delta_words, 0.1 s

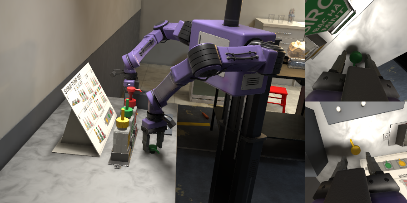R -70 625 1646, 0 100 0, -7 0 -100, 58. L 53 678 1296, 0 100 0, 81 0 59, 58. Base. Camera 705, 3 35 94, 100 -8 0

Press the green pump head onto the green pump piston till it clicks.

R right 0 L down 5 tipaway 0 B500500500
